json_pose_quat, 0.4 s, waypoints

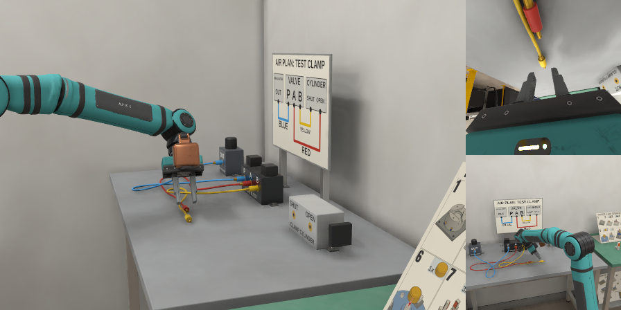R 696 -33 57, -18 -55 -81, 95 -31 -1, 32. Camera 49 -1340 461, 51 84 -19, 85 -52 -2
{"arm": {"position": [0.696, -0.033, 0.057], "rotation": [0.177, 0.770, 0.560, -0.248], "gripper": 0.032}}

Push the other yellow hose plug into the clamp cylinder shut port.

{"arm": {"position": [0.692, -0.046, 0.017], "rotation": [0.172, 0.772, 0.565, -0.235]}}
